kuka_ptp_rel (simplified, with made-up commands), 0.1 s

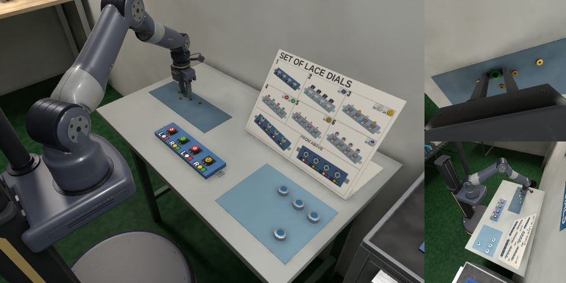R joints -27 68 55 0 57 26, 592 270 16, 0 1 -100, 1 -100 -1, 35. Torso joints 525. Base. Camera -6 -703 710, 45 61 -65, 77 -63 -6

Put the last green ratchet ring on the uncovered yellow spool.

PTP_REL {A1 0.08, A2 0.06, A3 -0.08, A4 -0.03, A5 0.10, A6 -0.06}
GRIP(20.7)
